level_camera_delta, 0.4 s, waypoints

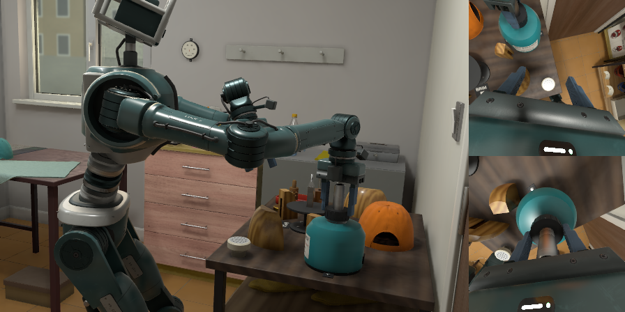R 278 333 1153, 0 100 -1, 80 -1 -61, 60. L 79 237 1190, 34 88 -34, -71 0 -70, 81. Base. Camera 1284, 1 18 98, 100 -5 0

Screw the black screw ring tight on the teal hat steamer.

R500500500500500500510 L500500500 B500500500
